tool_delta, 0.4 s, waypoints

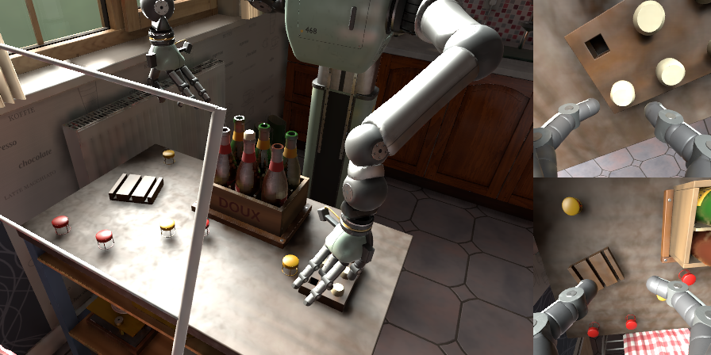R -236 432 970, 4 100 -2, 88 -5 -47, 45, tips 0 -32 145, 23 103 129, 0 31 146, -23 102 129. L 186 633 546, -3 100 -1, 87 3 49, 41, tips 0 30 145, 23 -99 133, 0 -28 147, -23 -101 131. Base. Camera 702, 3 57 82, 100 -5 0

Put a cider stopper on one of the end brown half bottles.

R500500500500500500501t500500500i500500500m500500500r500500500 L502499500500500500501t500500500i500497497m500500500r500498498 B500500500
